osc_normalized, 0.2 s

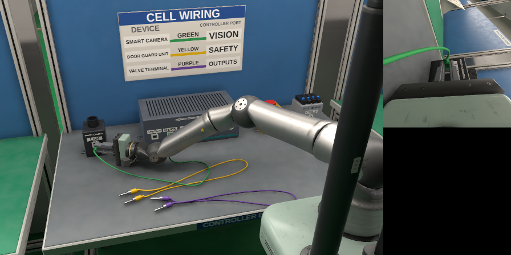R 631 616 857, 45 89 -3, 6 1 100, 11. Base. Camera -516 529 1558, 85 -19 -49, -23 -97 -1

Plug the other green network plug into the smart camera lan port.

[0.017, 0.004, 0.001, 0.001, -0.002, -0.008, 1.00, 0.000, 0.000, 0.000]
